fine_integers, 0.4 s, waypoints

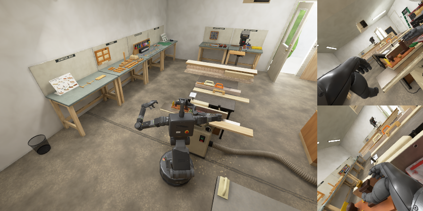R 538 -226 963, 77 63 -6, 63 -78 0, 57, tips 15 11 125, 21 83 125, 4 83 125, -13 84 122, -27 85 109. L 498 293 1011, 43 -45 -78, -55 56 -62, 58, tips 15 -10 124, 21 -83 125, 4 -83 125, -12 -84 121, -28 -85 110. Base. Camera -1240 303 2289, 80 -2 -59, -4 -100 -1
53771,-22639,96327,-18921,-6759,-17749,5730,1470,1053,12455,2092,8284,12516,434,8282,12541,-1251,8387,12160,-2717,8537,10928,49825,29338,101068,-10332,25575,-8956,5767,1494,-1022,12434,2107,-8294,12508,418,-8285,12545,-1205,-8355,12120,-2786,-8501,10962,0,0,0

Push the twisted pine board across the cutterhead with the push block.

54516,-22137,95358,-18926,-6762,-17743,5712,1497,1105,12472,2088,8244,12511,432,8292,12540,-1254,8370,12158,-2716,8541,10926,49830,29333,101066,-10336,25579,-8957,5771,1485,-1036,12432,2111,-8297,12506,420,-8294,12569,-1201,-8386,12186,-2794,-8503,10961,-4,-13,0
